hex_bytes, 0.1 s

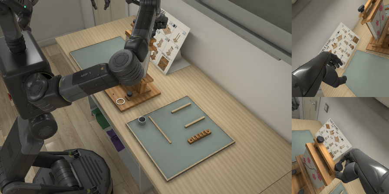R 30 651 1083, -10 99 4, 46 2 89, 15, tips 15 27 124, 16 68 126, 6 45 69, -10 42 62, -22 40 55. L -257 696 1433, 0 100 0, -100 0 -3, 37, tips 15 -21 124, 21 -73 125, 4 -73 125, -12 -73 122, -27 -75 109. Base. Camera 1887, 0 70 71, 100 0 0

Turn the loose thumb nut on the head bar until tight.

800800800800800800D717F37A48087F68598088008008008008008008008008008008008008008008009D2800800800800800800800800800800800800800800800800800800
